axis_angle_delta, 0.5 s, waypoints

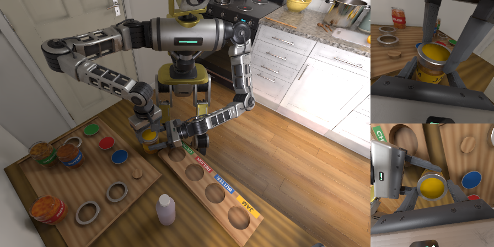R 391 -169 100, 0 0 -100, 64 -77 0, 73. L 390 -165 61, 10 -96 -26, -99 -11 0, 69. Base. Camera 828 -77 674, -65 8 -76, 7 100 4

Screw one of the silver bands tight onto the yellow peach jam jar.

right position: -0.1 -0.1 -0.2; rotation: 0.00 0.00 -1.00 60.0; gripper: 6.5
left position: 0.1 0.1 0.0; rotation: -0.39 0.64 0.66 0.3; gripper: 5.9
base: 0.0 0.0 0.0
